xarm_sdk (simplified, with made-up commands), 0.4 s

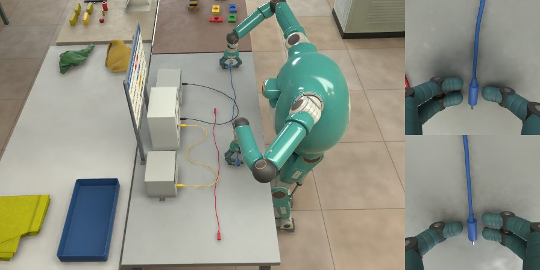R 374 -470 850, 6 -13 -99, 99 11 4, 24, tips 0 -21 129, 12 20 130, -12 20 131. L 295 267 850, 3 15 -99, -99 -11 -5, 23, tips 0 20 128, 12 -20 129, -12 -20 131. Base. Camera 285 1484 2385, 10 -67 -74, -99 -10 -4
right.set_servo_cartesian([373.5, -470.3, 850.1, 177.6, 7.9, 95.7])
right.set_gripper_position(160)
right.move_thumb(0.0, -21.0, 129.1)
right.move_index(11.5, 19.6, 129.9)
right.move_middle(-11.5, 20.0, 131.0)
left.set_servo_cartesian([295.1, 266.6, 849.5, -177.2, 8.2, -83.4])
left.set_gripper_position(156)
left.move_thumb(0.0, 20.5, 128.5)
left.move_index(11.5, -19.6, 129.4)
left.move_middle(-11.5, -19.9, 131.0)
base.move(0.0, 0.0, 0.0)

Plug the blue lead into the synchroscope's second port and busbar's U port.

right.set_servo_cartesian([373.1, -471.2, 848.2, 177.6, 7.8, 95.6])
right.set_gripper_position(79)
right.move_thumb(0.0, -15.2, 129.4)
right.move_index(11.5, 13.6, 131.0)
right.move_middle(-11.5, 11.8, 131.0)
left.set_servo_cartesian([295.8, 266.0, 847.5, -177.3, 8.2, -83.4])
left.set_gripper_position(80)
left.move_thumb(0.0, 15.3, 129.6)
left.move_index(11.5, -13.5, 130.4)
left.move_middle(-11.5, -11.7, 130.4)
base.move(0.2, -0.1, 0.0)
